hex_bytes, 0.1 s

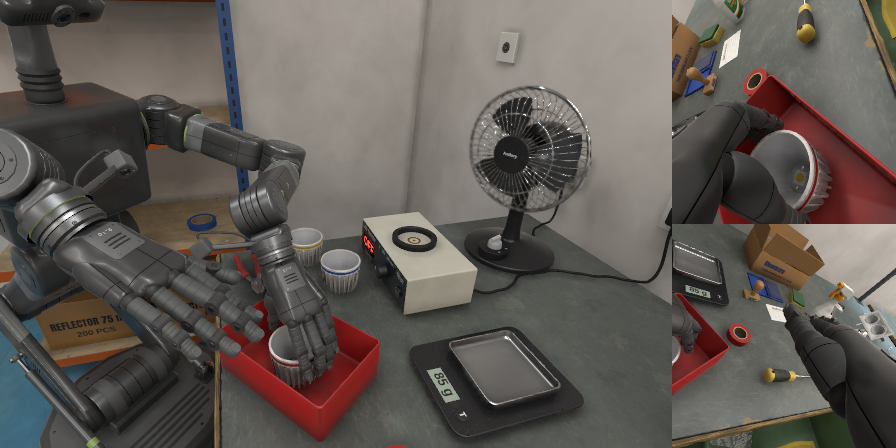R -165 298 305, 20 98 -6, 93 -20 -31, 28, tips 55 104 74, 26 141 101, 4 153 102, -17 142 101, -40 122 85. L -67 452 432, 0 100 0, -59 0 81, 96, tips 15 13 123, 21 -106 124, 4 -106 125, -13 -107 122, -28 -103 103. Camera 512, 0 47 88, 100 -1 0

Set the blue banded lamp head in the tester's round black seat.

800800800800800800B5E8008008008008008008008008008008008008008008007ED80D7108008008000007FE7EF807800800800800800800800800800800800800
